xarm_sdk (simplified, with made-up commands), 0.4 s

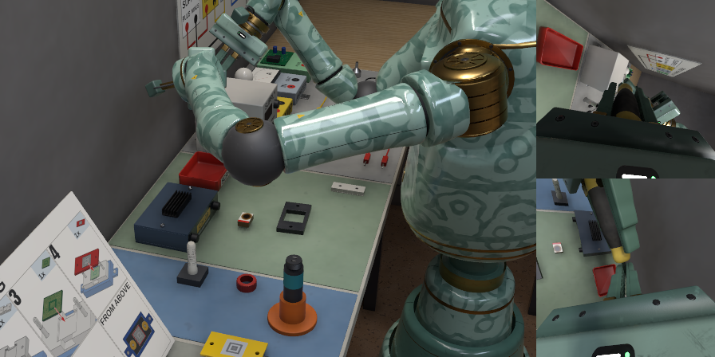R 558 -66 244, 49 49 -72, 84 -5 53, 5. L 555 -21 261, 28 -85 -43, 11 -42 90, 32. Base. Camera 55 1294 900, 23 -82 -52, -96 -27 1
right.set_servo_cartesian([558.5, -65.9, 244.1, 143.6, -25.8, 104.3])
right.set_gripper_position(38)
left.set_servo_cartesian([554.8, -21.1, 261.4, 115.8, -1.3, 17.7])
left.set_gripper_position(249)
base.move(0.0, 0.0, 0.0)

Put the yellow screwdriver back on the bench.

right.set_servo_cartesian([558.5, -66.1, 244.6, 143.5, -26.0, 104.1])
right.set_gripper_position(0)
left.set_servo_cartesian([549.2, -1.9, 273.3, 116.3, -1.3, 17.7])
left.set_gripper_position(435)
base.move(0.0, 0.1, 0.0)
